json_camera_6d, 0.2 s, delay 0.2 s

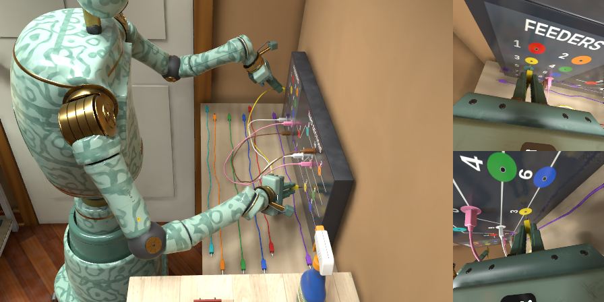R 196 113 1332, 66 -14 74, -3 98 21, 11. L 182 -223 1528, 67 52 53, 7 67 -74, 11. Base. Camera 1026, 4 -75 -66
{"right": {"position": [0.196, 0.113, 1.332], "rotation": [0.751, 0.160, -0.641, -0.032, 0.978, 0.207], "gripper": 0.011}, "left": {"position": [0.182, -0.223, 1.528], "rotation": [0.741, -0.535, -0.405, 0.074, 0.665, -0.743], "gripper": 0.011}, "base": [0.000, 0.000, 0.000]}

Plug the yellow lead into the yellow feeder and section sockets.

{"right": {"position": [0.204, 0.113, 1.333], "rotation": [0.751, 0.162, -0.640, -0.033, 0.977, 0.208], "gripper": 0.000}, "left": {"position": [0.193, -0.222, 1.529], "rotation": [0.742, -0.534, -0.405, 0.068, 0.661, -0.747], "gripper": 0.000}, "base": [0.000, 0.000, 0.000]}
